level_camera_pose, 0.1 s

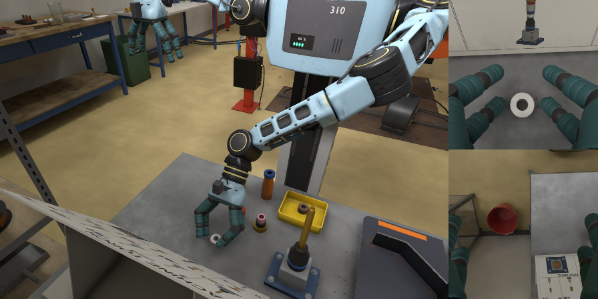R -185 207 725, 0 100 0, 88 0 -48, 112, tips 19 -66 131, 19 66 131, -19 66 131, -19 -66 131. L -27 517 369, -34 71 -62, -88 0 48, 35, tips 18 26 131, 19 -26 131, -19 -26 131, -19 26 131. Base. Camera 554, 0 59 81, 100 0 0
R454552431500600500588500452112t500500500i500500500m500500500r500500500 L493629342466571438412500548035t500500500i500500500m500500500r500500500 B500500500

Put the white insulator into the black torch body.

L494631342466571438412500548035m500499500
